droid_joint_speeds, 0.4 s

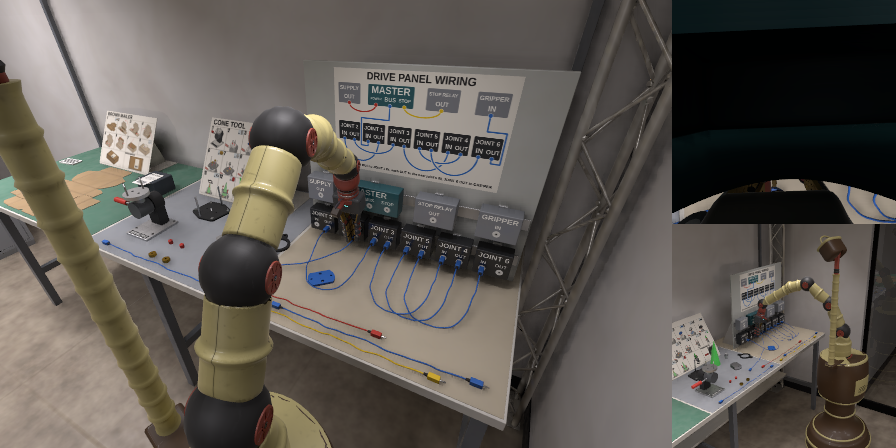R joints -25 26 16 81 -3 45 12, 678 292 80, 19 5 -98, 25 -97 0, 13. Torso joints 103. Base. Camera -60 -323 736, 62 58 -54, 67 -74 -3

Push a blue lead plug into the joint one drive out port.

[0.00, -0.01, 0.00, 0.01, 0.01, 0.01, -0.01, 0.82, 0.000, 0.000, 0.000, 0.000]
